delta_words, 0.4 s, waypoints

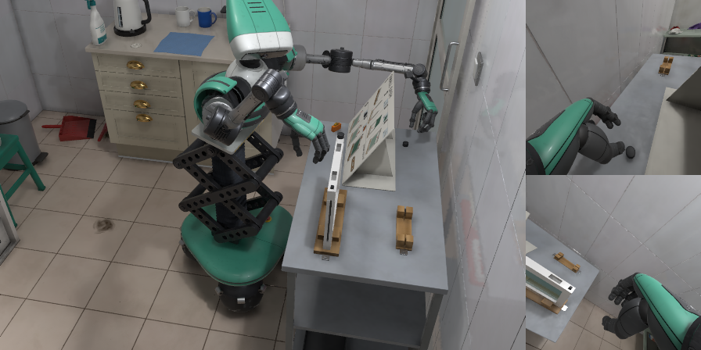R 110 834 1163, 0 100 0, 98 0 -21, 30, tips 15 25 125, 21 69 125, 4 69 126, -13 70 121, -27 72 109. L 593 1181 1818, -39 87 -32, -62 1 79, 30, tips 15 -24 125, 25 -67 128, 6 -70 126, -10 -40 66, -21 -39 59. Base. Camera 2049, -1 61 79, 100 1 0

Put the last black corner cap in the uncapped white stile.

R right 0 close 1t500500500i500500501m500500500r500500500l500500500 L left 18 down 20 away 7 tipaway 2 cw 25 tipright 12 open 21t500510499i499488497m500490500r500500500l500500500 B500500500
